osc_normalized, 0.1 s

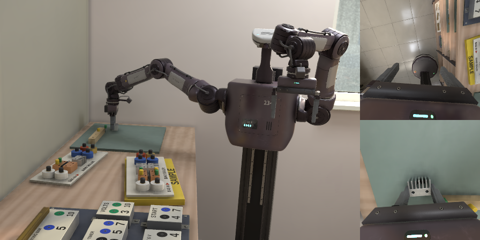R -145 -802 37, 0 1 -100, 93 36 0, 51. L 493 136 318, 0 0 -100, 0 -100 0, 110. Base. Camera 1749 155 560, -93 -29 -22, -30 95 5

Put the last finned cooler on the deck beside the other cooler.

[0.006, 0.003, 0.084, 0.000, 0.000, 0.000, 0.24, 0.000, 0.000, 0.000, 0.000, 0.000, 0.000, -1.00, 0.000, 0.000, 0.000]
